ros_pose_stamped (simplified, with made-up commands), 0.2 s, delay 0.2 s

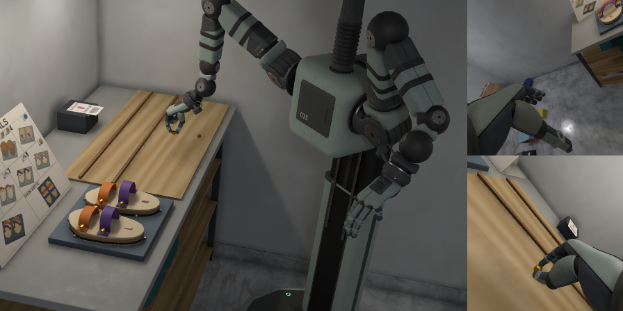R 282 -515 87, 1 0 -100, 71 -70 1, 4, tips 12 28 104, 13 50 105, 5 38 53, -9 36 47. L 327 415 297, -1 -1 -100, -100 -1 1, 81, tips 13 10 103, 18 -89 104, 3 -90 105, -11 -90 102. Base. Camera 1247 1149 1051, -52 -71 -48, -83 55 9
right_pose: {position: {x: 0.2825, y: -0.5148, z: 0.0869}, orientation: {x: 0.923, y: 0.384, z: 0.006, w: 0.000}}
right_gripper: {position: 0.0035}
right_thumb: {thumb_x: 0.0125, thumb_y: 0.0282, thumb_z: 0.1039}
right_index: {index_x: 0.0132, index_y: 0.0504, index_z: 0.1046}
right_middle: {middle_x: 0.0054, middle_y: 0.0381, middle_z: 0.0527}
right_ring: {ring_x: -0.0087, ring_y: 0.0358, ring_z: 0.0471}
left_pose: {position: {x: 0.3272, y: 0.4148, z: 0.2972}, orientation: {x: 0.711, y: -0.704, z: 0.001, w: 0.006}}
left_gripper: {position: 0.0806}
left_thumb: {thumb_x: 0.0126, thumb_y: 0.0103, thumb_z: 0.1033}
left_index: {index_x: 0.0177, index_y: -0.0890, index_z: 0.1043}
left_middle: {middle_x: 0.0034, middle_y: -0.0895, middle_z: 0.1053}
left_ring: {ring_x: -0.0105, ring_y: -0.0901, ring_z: 0.1021}
base: {forward: 0.0000, left: 0.0000, turn_left: 0.000}

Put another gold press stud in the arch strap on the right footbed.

right_pose: {position: {x: 0.3733, y: -0.4353, z: 0.1003}, orientation: {x: 0.923, y: 0.385, z: 0.006, w: -0.001}}
right_gripper: {position: 0.0000}
right_thumb: {thumb_x: 0.0126, thumb_y: 0.0362, thumb_z: 0.1018}
right_index: {index_x: 0.0152, index_y: 0.0413, index_z: 0.1017}
right_middle: {middle_x: 0.0054, middle_y: 0.0374, middle_z: 0.0533}
right_ring: {ring_x: -0.0086, ring_y: 0.0358, ring_z: 0.0470}
left_pose: {position: {x: 0.3276, y: 0.4156, z: 0.2967}, orientation: {x: 0.710, y: -0.704, z: 0.001, w: 0.006}}
base: {forward: 0.0001, left: 0.0002, turn_left: 0.000}
